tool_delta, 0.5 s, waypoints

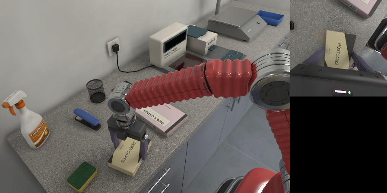R -95 721 499, -1 100 0, 90 1 -43, 110. Camera 1677, -3 66 75, 100 5 0

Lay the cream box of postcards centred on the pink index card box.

R558505440499501460494
